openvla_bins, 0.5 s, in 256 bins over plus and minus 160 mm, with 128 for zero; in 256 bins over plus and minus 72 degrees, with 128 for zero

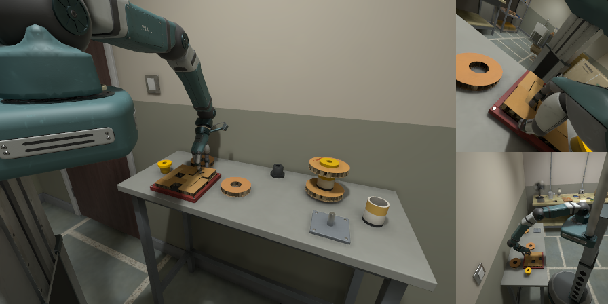R -101 65 876, 11 94 32, -41 33 -85, 21, tips 16 21 124, 15 71 125, 6 44 67. Base. Camera 439, -1 -92 -38

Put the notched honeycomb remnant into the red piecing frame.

128 128 128 128 128 128 77 128 126 128 128 132 128 128 127 133 128 128 128
